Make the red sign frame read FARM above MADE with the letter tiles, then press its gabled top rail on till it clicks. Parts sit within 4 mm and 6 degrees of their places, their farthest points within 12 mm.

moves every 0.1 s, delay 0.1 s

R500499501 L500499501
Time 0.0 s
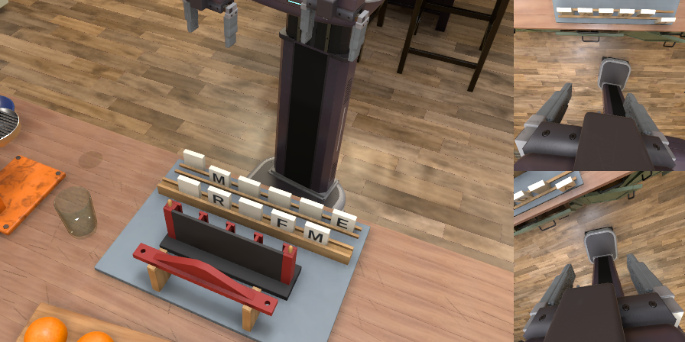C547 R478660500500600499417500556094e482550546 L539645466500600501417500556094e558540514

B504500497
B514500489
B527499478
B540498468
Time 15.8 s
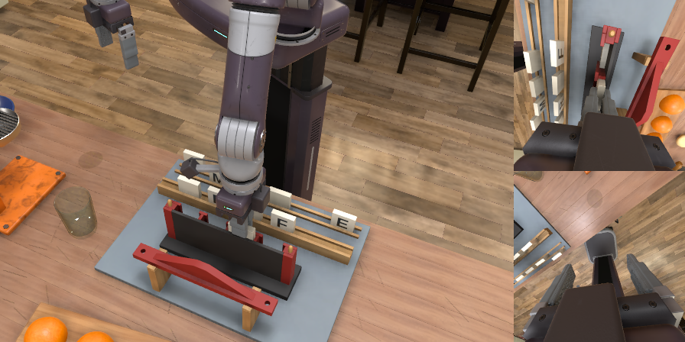C547 R430660482500600499435500576094e445550525 L497692391500600501458501409011e506577429

hold
hold
L499499501500499500527
hold
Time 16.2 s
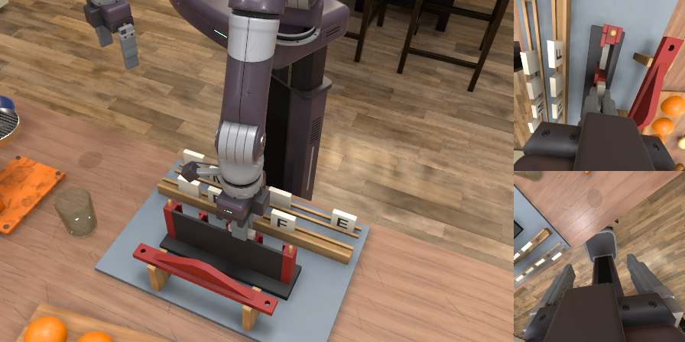C547 R430660482500600499435500576094e445550525 L497693391500600501459501409013e506577428

hold
hold
L501498503
L501494505
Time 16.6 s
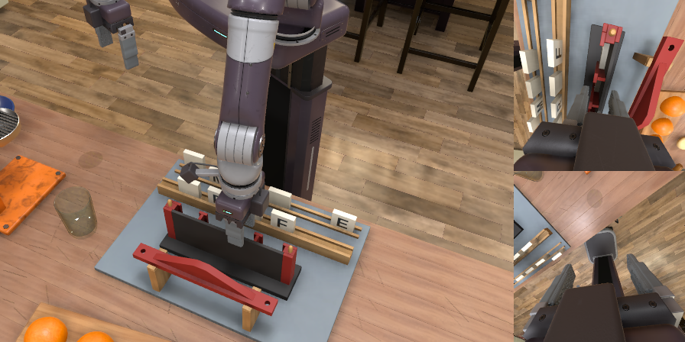C547 R430660482500600499435500576094e445550525 L497693391500600501459501409038e505577428

L501490509
L500492522
L500497537
L501505551
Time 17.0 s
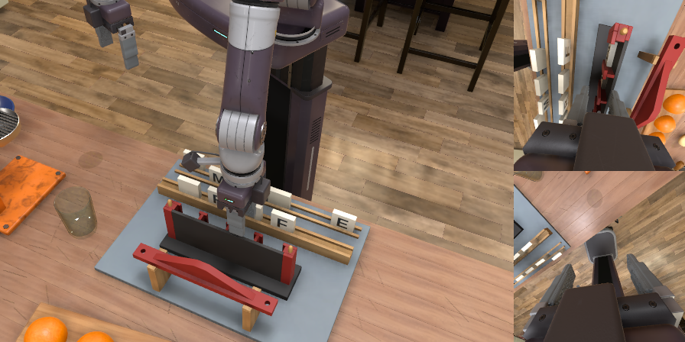C547 R430660482500600499435500576094e445550525 L497690396500600501459501409038e506574431

L501511558
L501516560
L501519558
Re500499500 L500521553e493511509
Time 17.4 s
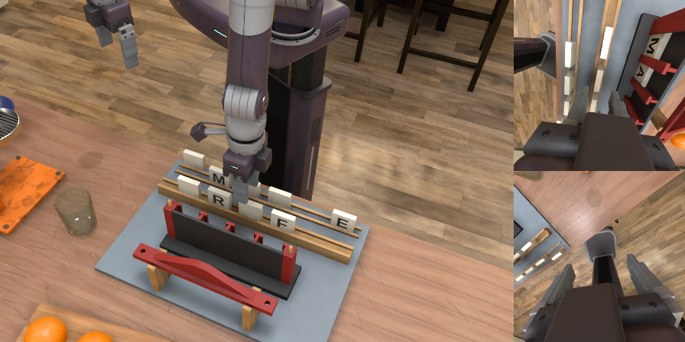C547 R430660482500600499435500576094e445550525 L499695420500600500459500409038e505570438

L501522545e490515502
L501519531
L501515517500501500500
L500508508
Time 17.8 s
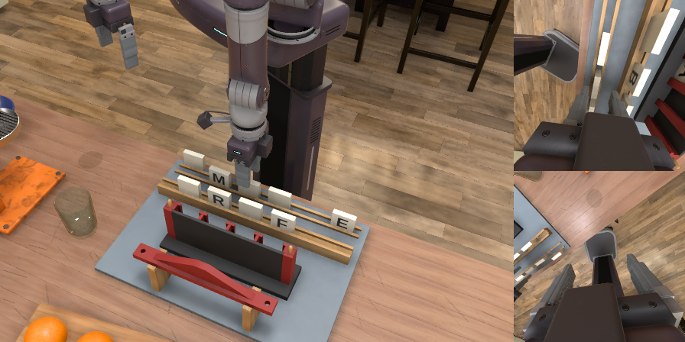C547 R430660482500600499435500576094e445549524 L500704435501600501459501409038e501576439

hold
hold
L501499501
L501500501
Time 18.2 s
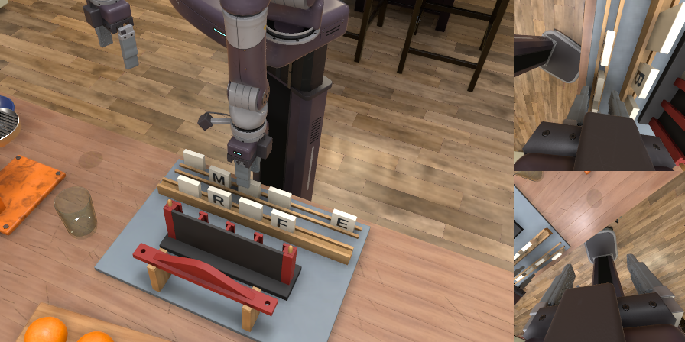C547 R430660482500600499435500576094e445549524 L500705436500600501458501409038e500578438

L501504501
L502508501
L502510501
L501510501
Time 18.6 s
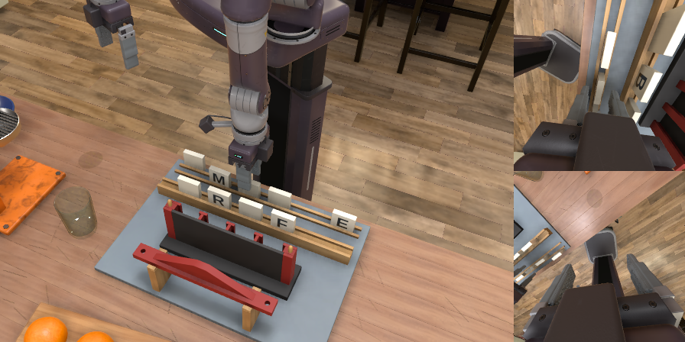C547 R430660482500600499435500576094e445549524 L500708436500600501458501409038e500580437

L500508501
L500505501499500500462
hold
hold
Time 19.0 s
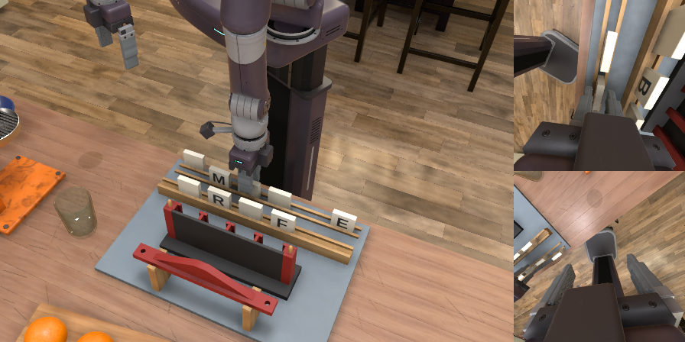C547 R430660482500600499435500576094e445549524 L500711436500600500458500409011e500583435

hold
L500498502
L500491502
L500482500
L497471493
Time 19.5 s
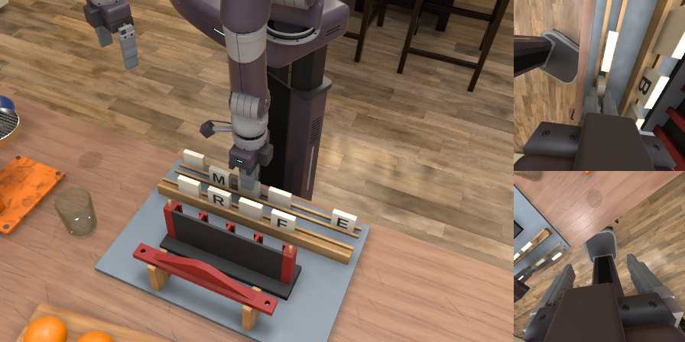C547 R429660482500600499435500576094e445549524 L500709436500600500458500409011e500580437

L494462484
L489459470
L484461456
L481465448
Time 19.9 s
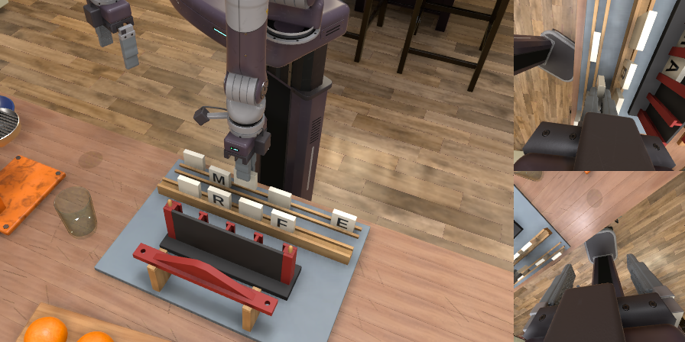C547 R430660482500600499435500576094e445549524 L498696429500600500458500409011e502570441

L480470445
L481476446
L483482452
L487491465
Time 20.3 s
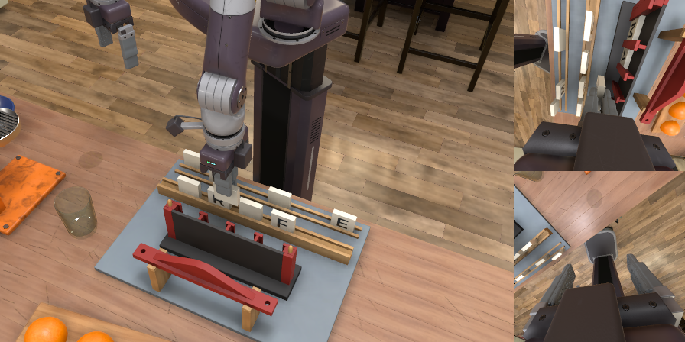C547 R429660482500600499435500576094e445549524 L489684407500600501458501409011e501566440

L492498479
L496501492
L499500499
hold
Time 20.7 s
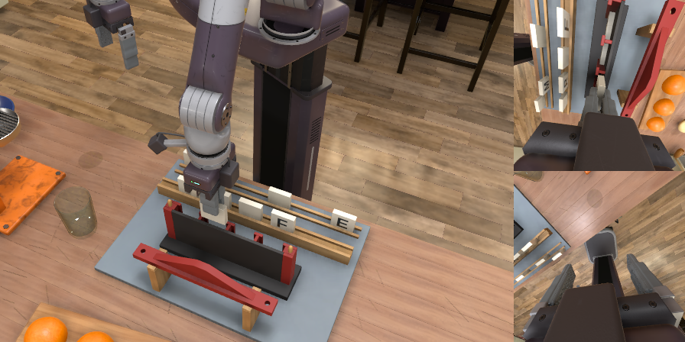C547 R430660482500600499435500576094e445549525 L484682396500600501458501409011e499569436

L500499502500499500500
L500499502
hold
hold
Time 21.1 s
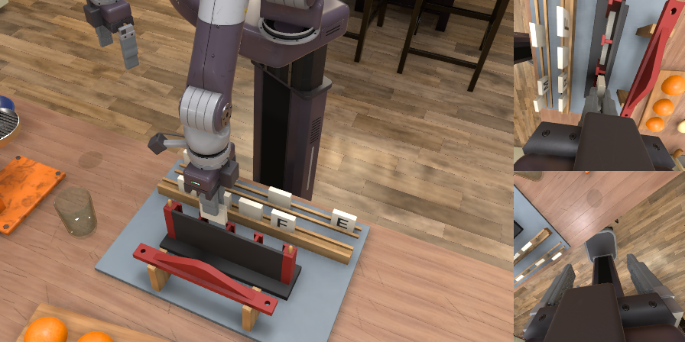C547 R430660482500600499435500576094e445549525 L484683396500600501459501409011e499569436

L500500501
L500503501
L500507501
L500511502
L500515502
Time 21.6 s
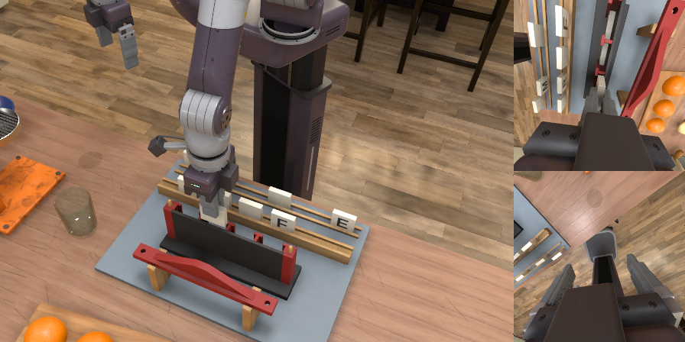C547 R430660482500600499435500576094e445549525 L484685396500600501459501409011e499571434

L500518502
L500515501
L500509501
L500504502
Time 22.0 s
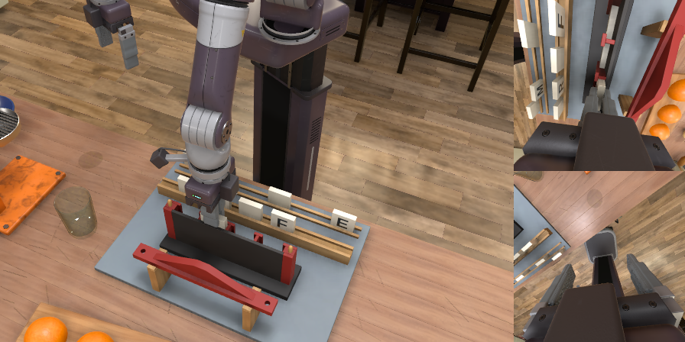C547 R430660482500600499435500576094e445549525 L484691396500600501459501409011e498575432

hold
hold
hold
L500498501500500500527
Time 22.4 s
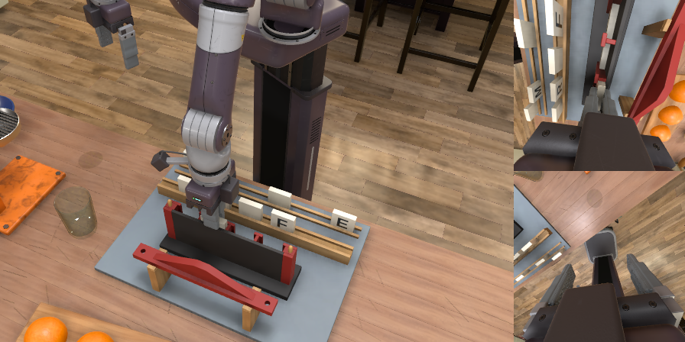C547 R430660482500600499435500576094e445549525 L484693397500600500459500409011e497576432

hold
hold
hold
hold
hold
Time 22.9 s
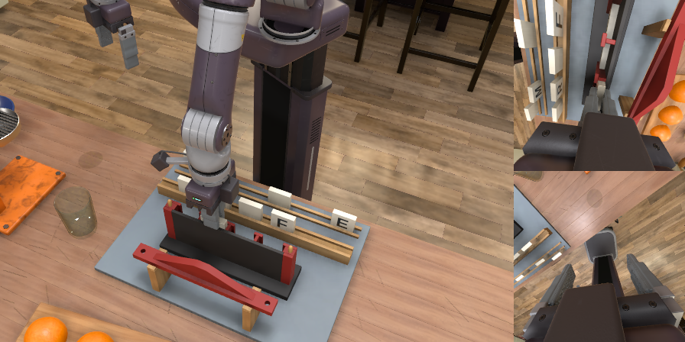C547 R430660482500600499435500576094e445549525 L484692396500600501459501409019e498576432

hold
hold
L501498502
L504495503
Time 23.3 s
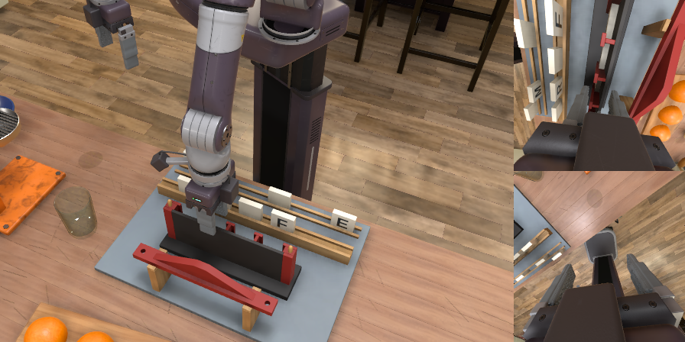C547 R430660482500600499435500576094e445549525 L484692396500600501459501409038e498576432

L510491505
L526492509
L542496514
L555501518
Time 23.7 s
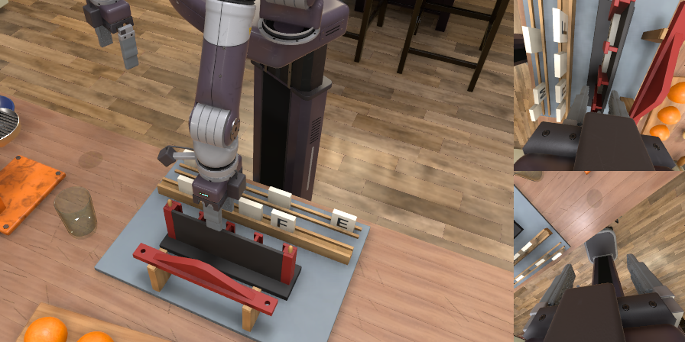C547 R429660482500600499435500576094e445549525 L492690398500600500459500409038e504572433

L561505520
L563509520
L563512521
L563514521
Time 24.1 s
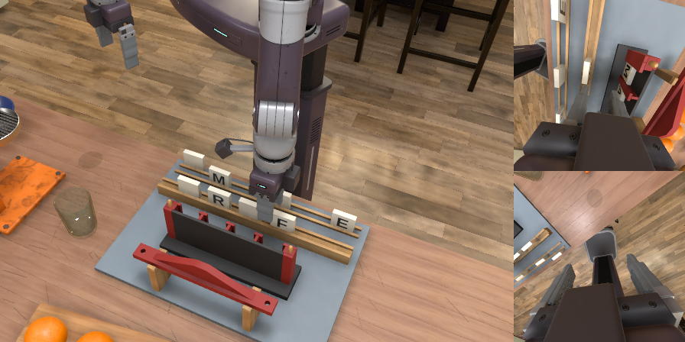C547 R430660482500600499435500576094e445549525 L513692404499600500459500409038e516571433

L562516521
L558518520
L551519518
L536517513
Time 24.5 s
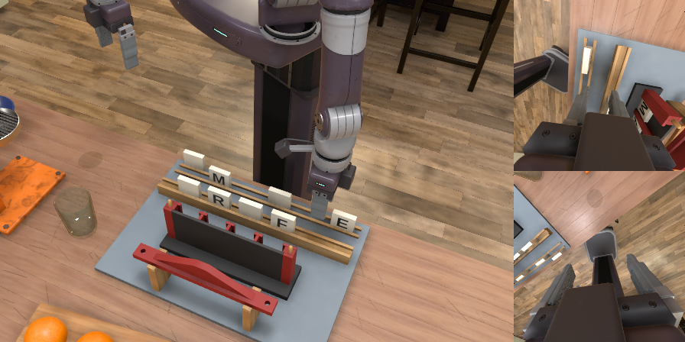C547 R430660482500600499435500576094e445549524 L538699411499600500459500409038e533575433

L521514507
L509508504
hold
hold
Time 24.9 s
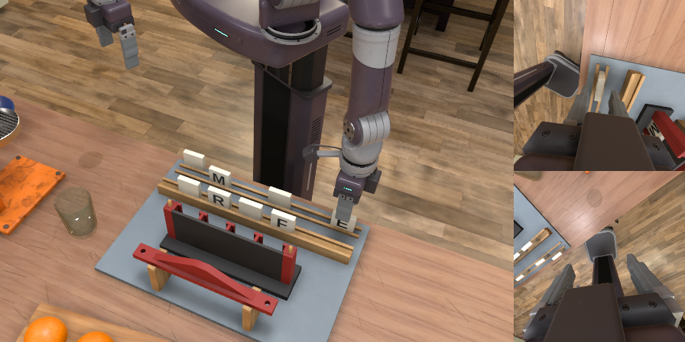C547 R430660482500600499435500576094e445549525 L549705414499600501459500409038e542580432

hold
L500504500
L500509500
L499511501
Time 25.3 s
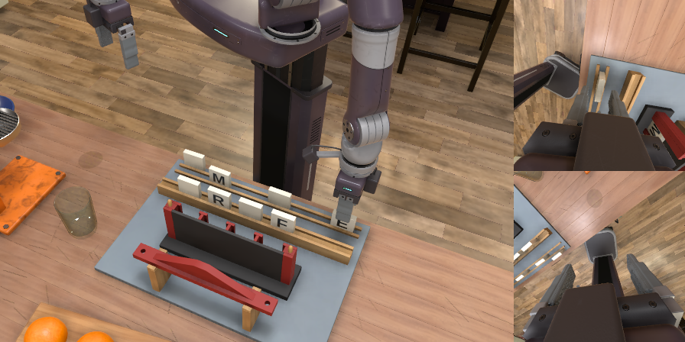C547 R430660482500600499435500576094e445549524 L549706414500600500459500409038e542581432

L499511501
L500508501
L500505502500501500462
L500502502
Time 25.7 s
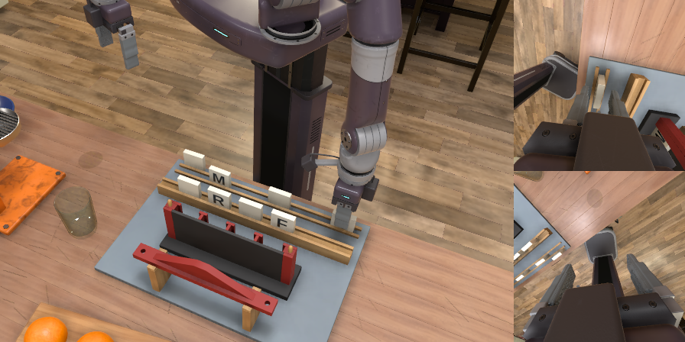C547 R430660482500600499435500576094e445549525 L549711414500600501459501409038e542585429

L500500501500500500500
hold
L500498501
L500492501
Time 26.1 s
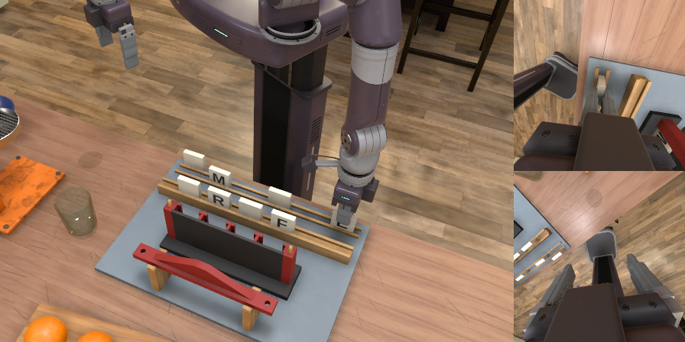C547 R430660482500600499435500576094e445549525 L549711414500600501459501409011e542586429

L499484501
L497475501
L492471500500503500500
L479472498500516500500
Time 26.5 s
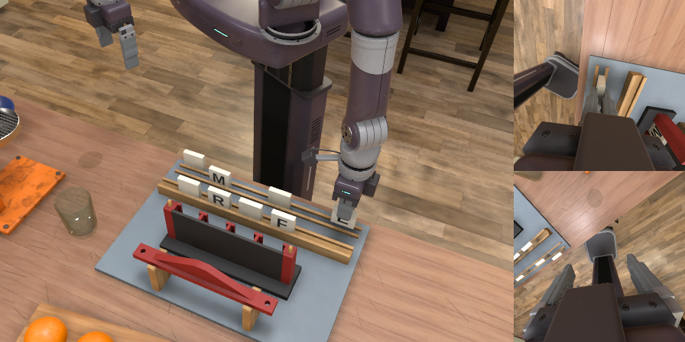C547 R430660482500600499435500576094e445549525 L548704414500600500458500409011e540578433

L465476495500531501500
L458479493500545501500
L457481492500554501500
L457484493500558501500
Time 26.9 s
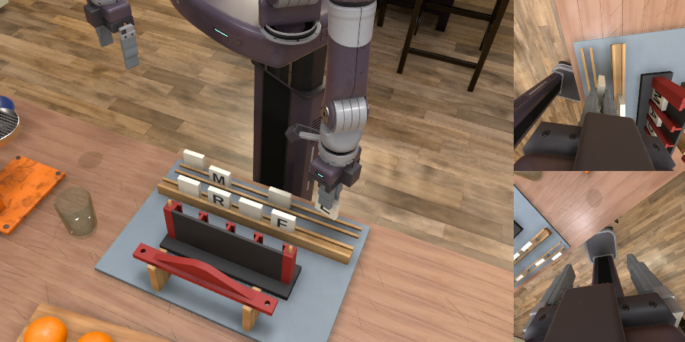C547 R430660482500600499435500576094e445549524 L534694412500600500420500440011e528570435

L456485493500559501500
L456485494500560501500
L456486494500560501500
L456487493500559502500
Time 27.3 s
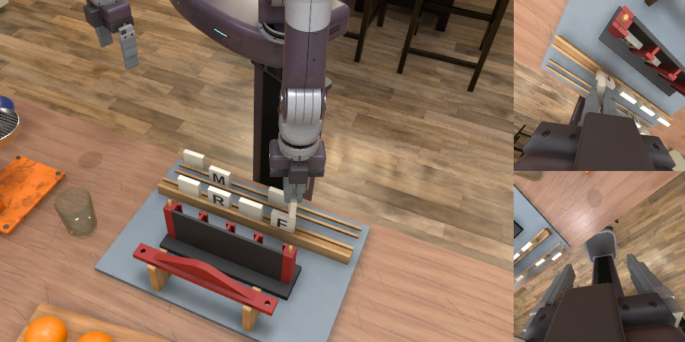C547 R430660482500600499435500576094e445549524 L519689409500600500400500509011e519567437

L456488493500559502500
L455488493500559501500
L455489494499559501500
L455490494499560502500
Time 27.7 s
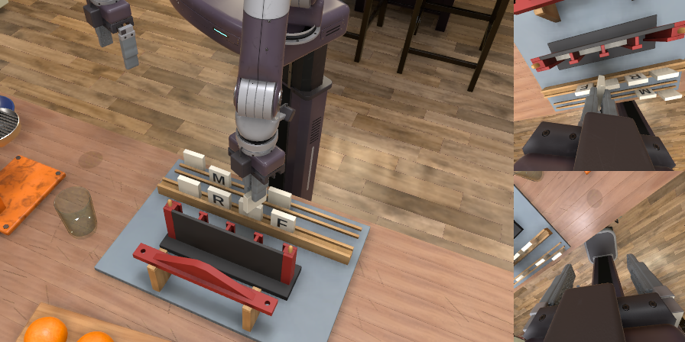C547 R430660482500600499435500576094e445549524 L500684407499600501441499581011e508565439

L455491494500559502500
L454493493500552501500
L454496493499543501500
L464501495499527501500
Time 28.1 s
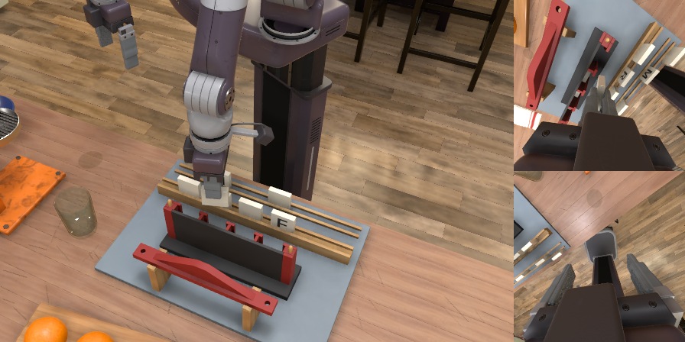C547 R430660482500600499435500576094e445549525 L482681404499600502518498598011e499566440

L478505497500511501500
L490505499
hold
hold
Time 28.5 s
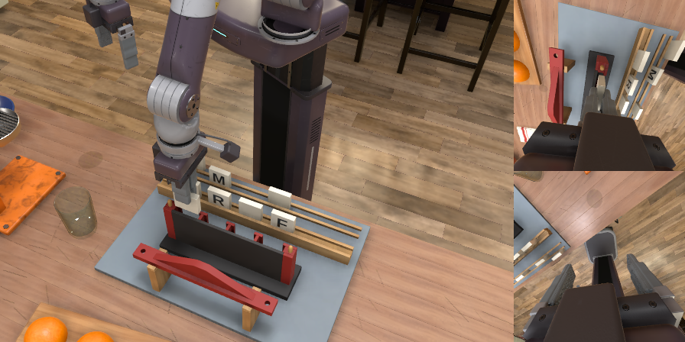C547 R429660482500600499435500576094e445549525 L471682403499600502541499591011e493569439

hold
L500501501499500499500
L499503501
L499507501
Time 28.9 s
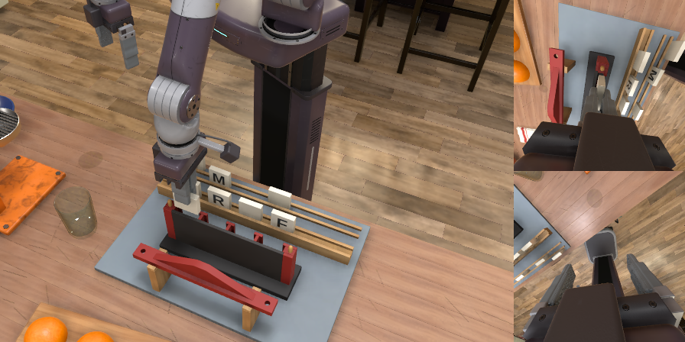C547 R430660482500600499435500576094e445549525 L471683403499600502541499591011e492570439

L500511501499500500500
L501516501
L501517501
L501515501
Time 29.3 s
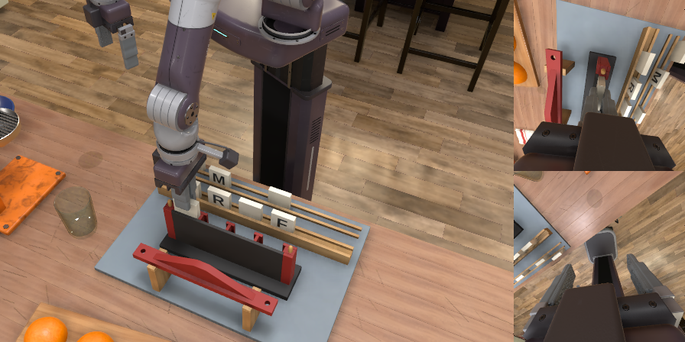C547 R430660482500600499435500576094e445549525 L471689403499600501541500591011e491574437

L500510502
L500505502
hold
hold
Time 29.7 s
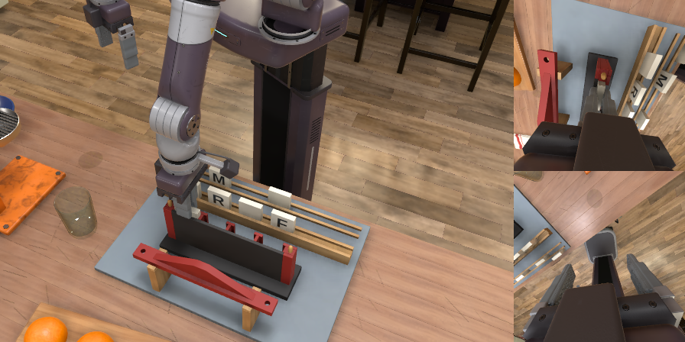C547 R429660482500600499435500576094e445549525 L471693403499600501541500591011e490576436

hold
L500498501500500500527
hold
hold
hold
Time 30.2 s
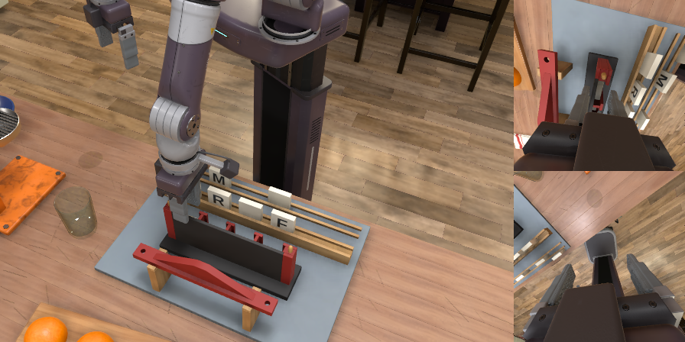C547 R430660482500600499435500576094e445549525 L471692403499600501541500591038e490576436

L502497502
L506494503
L516492504
L530493507
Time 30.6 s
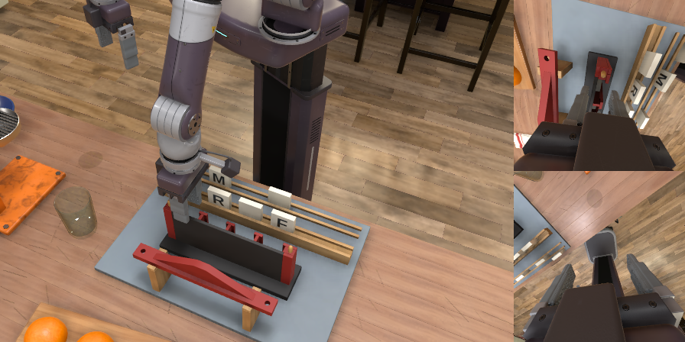C547 R429660482500600499435500576094e445549525 L472692403499600501541500591038e491575436

L544495509
L554499511
L559503512
L560506512
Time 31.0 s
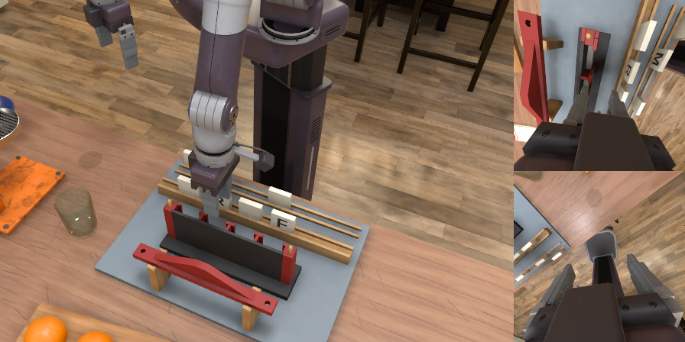C547 R430660482500600499435500576094e445549525 L489690405499600501541500591038e501571436

L556511512
L550516511
L538518508
L522517505
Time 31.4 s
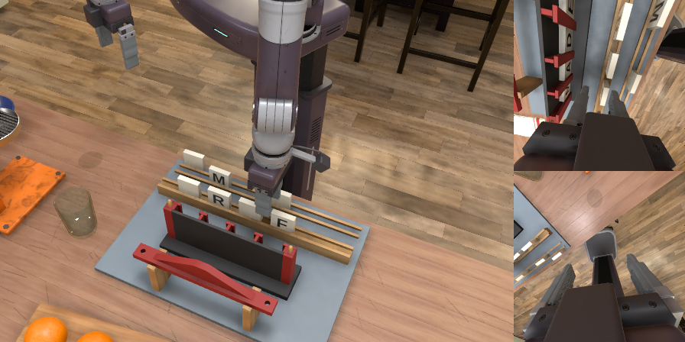C547 R430660482500600499435500576094e445549524 L514695409498600501541500591038e517573433

L509512503
hold
hold
hold
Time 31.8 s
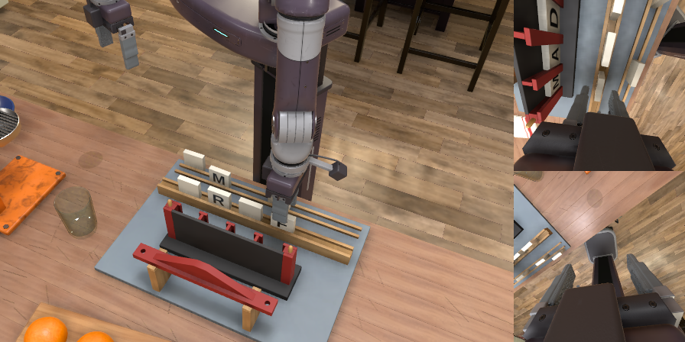C547 R430660482500600499435500576094e445549524 L517700409499600501541500591038e518576431

hold
L500504501
L500509501
L500512502
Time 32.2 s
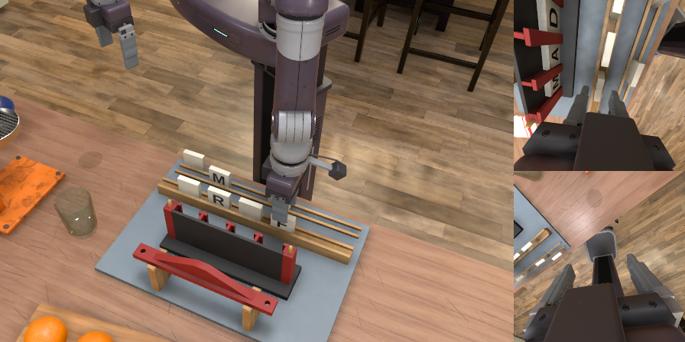C547 R430660482500600499435500576094e445549524 L517701409499600501541500591038e518577430

L500511501499500499500
L500508502
L500504502500500500462
L500501501
